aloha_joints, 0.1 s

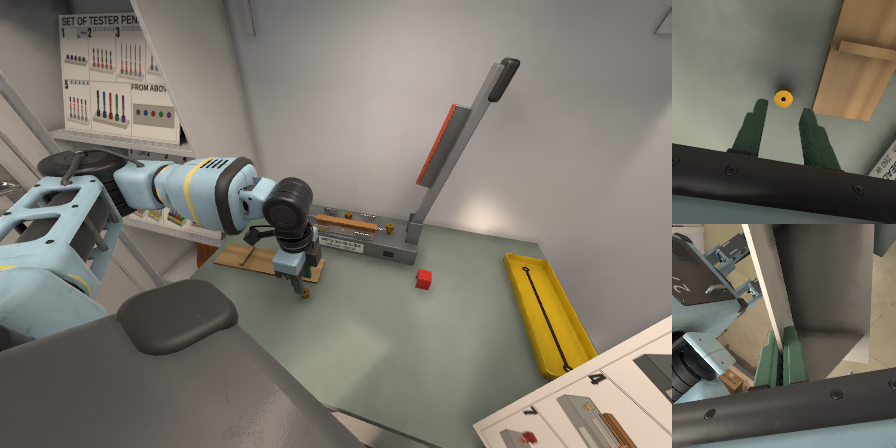R joints 155 65 -110 107 -40 107 -8, 353 -311 281, -41 28 -87, 72 -49 -50, 3. L joints 119 69 -100 130 87 -83 -9, 383 300 60, 1 -1 -100, 94 34 1, 33. Torso joints 422. Base. Head 37 39. Camera 175 51 481, 62 46 -63, 60 -80 0
[2.083, 1.210, -1.750, 2.266, 1.516, -1.456, -0.165, 0.30, 2.700, 1.139, -1.922, 1.863, -0.693, 1.871, -0.136, 0.02, 0.422, 0.000, 0.000, 0.000, 0.641, 0.681]

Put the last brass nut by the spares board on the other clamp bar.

[2.055, 1.210, -1.761, 2.261, 1.487, -1.434, -0.168, 0.30, 2.699, 1.137, -1.922, 1.859, -0.689, 1.874, -0.136, 0.00, 0.422, 0.000, 0.000, 0.000, 0.640, 0.680]
